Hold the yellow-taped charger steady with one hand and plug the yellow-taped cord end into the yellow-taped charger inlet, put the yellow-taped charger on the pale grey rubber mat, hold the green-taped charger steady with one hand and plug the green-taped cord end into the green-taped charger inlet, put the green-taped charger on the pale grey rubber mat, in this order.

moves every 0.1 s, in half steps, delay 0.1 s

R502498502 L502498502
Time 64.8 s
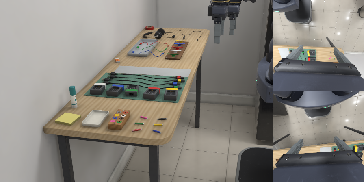C523 R613615687500600500468500405110e670537737 L575595590500600500468500405110e654537590

B503503501
B511510502
R500500498 L500500498 B522520504
B532529505
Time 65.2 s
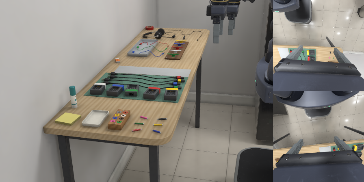C523 R610614685500600500469500405110e668537736 L573595588500600500468500405110e651537589

B539535507
B543538507
B544540508
B540536507
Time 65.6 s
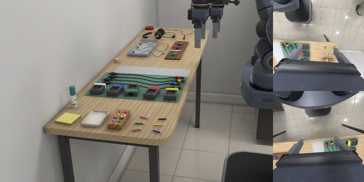C523 R587615674500600500471500404110e647537727 L552595576500600500470500404110e633537579

B534531506
B525522504
B515514503
hold
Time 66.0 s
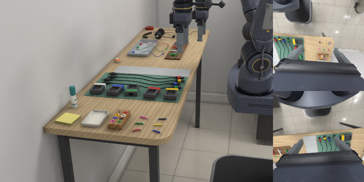C523 R571615665500600500472500404110e628537718 L537595567500600500472500404110e617537571

hold
hold
hold
hold
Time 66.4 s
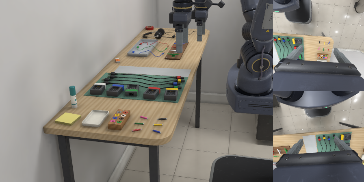C523 R570615665500600500472500404110e626537717 L537595567500600500472500404110e615537570

hold
hold
R500502500500494500460 L502506508500506502460
R496506501500484502460 L499518516500514502460
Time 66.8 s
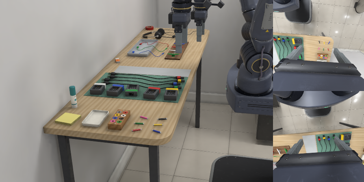C523 R570615665500600500474500403110e625538717 L537596567500600500471500404110e615537570

R490516500501462504460 L497542535503534505460
R484526499501440504500 L493568555504552509500
R477532498499426506500 L489586569506566511466
R473534497497418507460 L489594578508572511500
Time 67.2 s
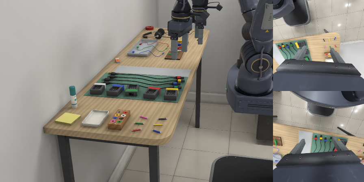C523 R566620665497600500513500401081e621539718 L535609577495600504440500420070e614537569

R473536497497414507460 L490596582510576510500
R473538497497412507460 L490598582512576508500
R475536497495414507460 L490596582512574508500
R475536497495414505472 L492598581513576505500
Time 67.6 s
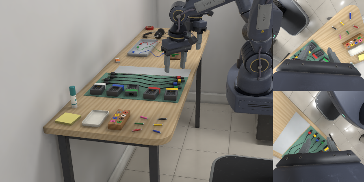C523 R560628664495600494570500428041e614542721 L532631595495599515407500464063e604538570

R476536495493414505500 L495594578513574504500
R476536495493414504500e449536529 L496588572513568502500
R477534496495416503500e445544529 L497566556511552502500
R477534496492416502500 L497542537508534500500
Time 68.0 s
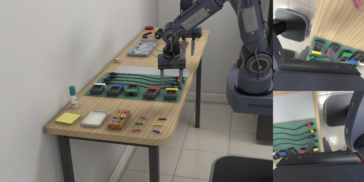C523 R554636663498599487599500484028e603550726 L531649610503597524401500513063e585542573

R479536496492416502500 L500520518504516501500
R479536498494414499500
R481536498494414499500 L502498502500500500500
R479538498493414497500 L502498500
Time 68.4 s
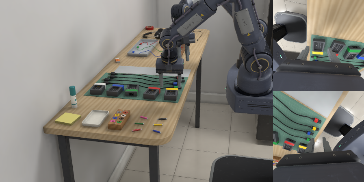C523 R549644662509598484589500546028e590562730 L530652612505597525402500520063e582544573

R480536500495416497500
R478536500495414495500
R480534500495418495500
R482534502497422495500
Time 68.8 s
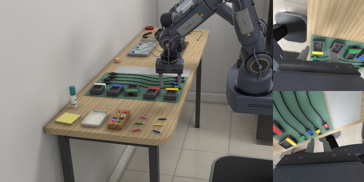C523 R545651662520597488552500585028e581572729 L530652612505597525402500520063e582544573

R486524503499440496500
R492514502500464498500
R496506501500482500500
Re496510503 L502498502
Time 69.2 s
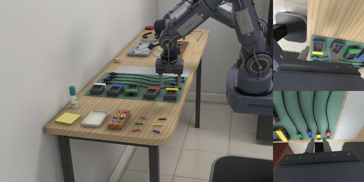C523 R542656662526597496516500599028e574580725 L530652612505597525402500520063e582544573

hold
hold
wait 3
R504498501
L504498501
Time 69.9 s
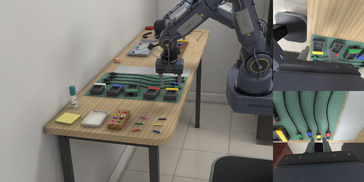C523 R542656662526597496516500599028e573581725 L530652612505597525402500520063e582544573

hold
R502498502
hold
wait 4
R506514501 L503510505
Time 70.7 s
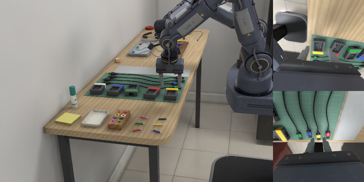C523 R542656662526597496516500599028e574581725 L531652612505597525402500520063e582543573

R510530500 L502524512500502500500
R512544500 L503540516
R514550499 L504550518
R510536498 L504544511
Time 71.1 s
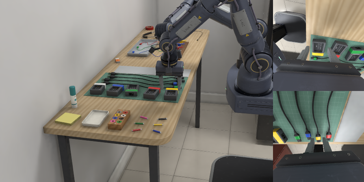C523 R544663662526597496516500599028e572584726 L531658614505597525402500521063e575546575

R504518499 L503532504
L502520500
R502500502 L502512500
hold
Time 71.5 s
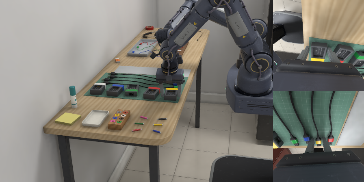C523 R545667662526597496516500599028e572585726 L531665615505597525402500521063e571548575

hold
R502498500498500500472 L502498502500500500460
L502498502500500500460
L502498502500500500460
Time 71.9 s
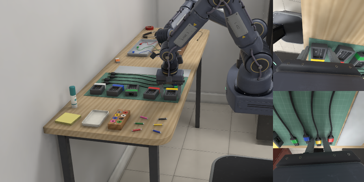C523 R545667662526597496516500599028e572585726 L531665615505597525402500521061e571549575

L502498502500500500460
L502498500500500500490
L502498500500500502490
L502498500500500502490
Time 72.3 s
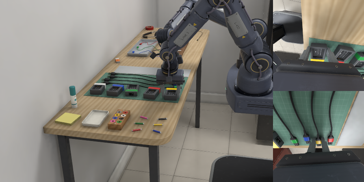C523 R545667662526597496516500599019e572585726 L531665615505597525402500521054e572548575

hold
hold
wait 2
R500486502500502500500 L500488502
R501472504500506500500 L503474504
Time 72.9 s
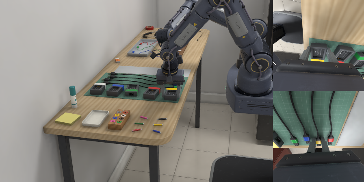C523 R545667662526597496516500599019e572585726 L531665615505597525402500521054e572548575

R498454509500520500500 L507454513500494500500
R493448518500536500500 L514442528500484500500
R487458525500554500500 L527452556500464500500
R486474529500564500500 L539474582500448500500
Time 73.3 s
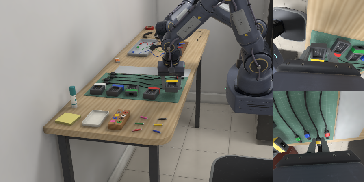C523 R543657665524597491535500594019e575580728 L533656619502597526401499512054e578545575

R484484532500570500500e529480531 L545486601500440500500
R482484532500570500500e531480531 L548488607500440500500
R482486530500566500500e531478524 L546490595502456500500
R483486528500562500500e530478518 L540492580502472500500
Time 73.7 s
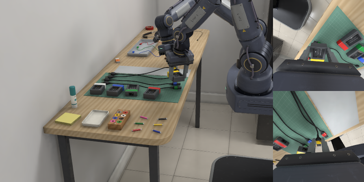C523 R539654672516596479580500560019e584574736 L543653643491597524405499468054e584539588

R488488521500548500500 L526494550
R493492514500530500500 L515496525
R497496505500514500500
hold
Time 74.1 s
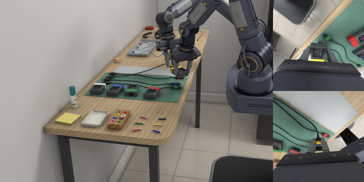C523 R536652675510596476592500539019e587571738 L547652650490597524407499463054e584539592

hold
hold
L502498500500498500500
hold
L502498500500500500500
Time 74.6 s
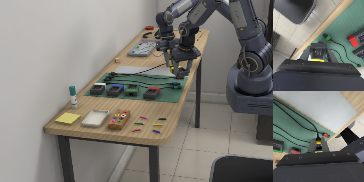C523 R536652675510596476593500538019e587571738 L547652650490597524407500462054e584539592

hold
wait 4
R503498495
R504498491
R505498487
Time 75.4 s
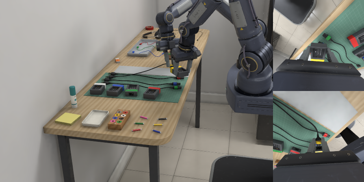C523 R537652675510596476592500538019e587571737 L547652650490597524407500462054e584539592

R507498482
R507498482
R507498486
R506500489 L500498502
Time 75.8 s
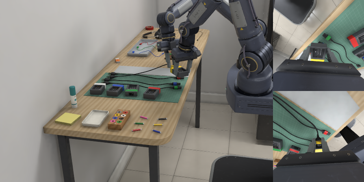C523 R538652671510596476592500538019e586570736 L547652650490597524407500462054e584539592

R504498491
L500500502
R504498497
hold
hold
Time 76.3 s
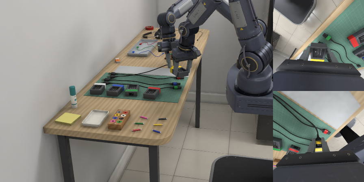C523 R538652670510597476592500538019e586570735 L547652650490597524407500462054e584539592

R505498495 L500498502502500502500
R506498491 L499498504
R507498486498500498500 L497498507
R509498484 L496500511502500502500
R511498482496500499500 L496500511
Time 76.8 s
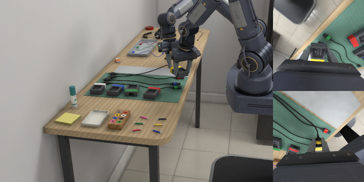C523 R538652669510597476593500537019e586570735 L546652650490597524407500462054e584539592

R512496477 L496498513505500503500
R511494475
R511496475493498497500 L495498513
hold
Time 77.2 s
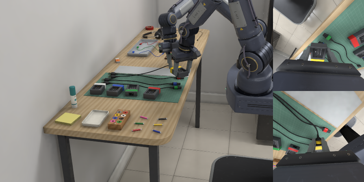C523 R539652668510597476593500537019e586570734 L547653650490596524407500462054e584539592

hold
R509494482
R507494484496500499500 L496496511
R506494491 L499496506502500502500
R504494497498500500500 L500494500500500500500
